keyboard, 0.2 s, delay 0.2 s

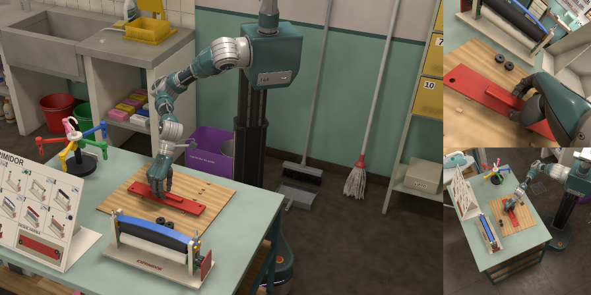R -184 1121 1394, 7 100 -3, -46 0 -89, 30, tips 15 24 124, 24 69 126, 6 69 125, -10 40 66, -22 39 60. Base. Camera 1171, 1 55 83, 100 -2 0

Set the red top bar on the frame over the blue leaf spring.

> x4 thumb 0 3 0 index 0 -4 1 middle 0 -3 0
